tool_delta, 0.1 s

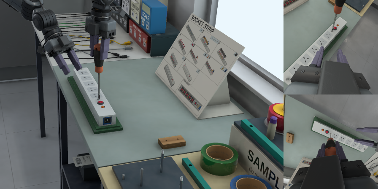R -116 558 1421, -4 100 -4, -82 -1 57, 32. L -220 654 1510, 54 71 -46, -65 0 -76, 46. Base. Camera 786, 2 44 90, 100 -5 0

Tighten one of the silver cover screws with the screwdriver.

R499499500503502442468 L500500500 B500500500
